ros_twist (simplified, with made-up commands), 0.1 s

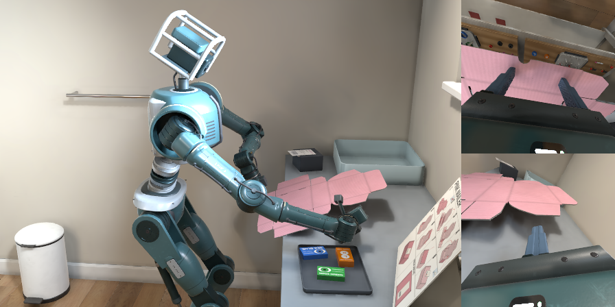R 630 -135 870, 24 96 -17, 78 -9 62, 0. L 324 100 787, 43 1 -90, 1 100 1, 89. Base. Camera 389 -1756 1599, -10 95 -31, 99 11 0

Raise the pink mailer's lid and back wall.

right_twist: {linear: {x: -0.009, y: 0.140, z: -0.014}, angular: {x: 0.00, y: 0.06, z: -0.05}}
right_gripper: {position: 0.000}
left_twist: {linear: {x: 0.000, y: 0.000, z: -0.005}, angular: {x: 0.00, y: 0.00, z: 0.00}}
left_gripper: {position: 0.089}
cmd_vel: {linear: {x: 0.000, y: 0.000}, angular: {z: 0.00}}
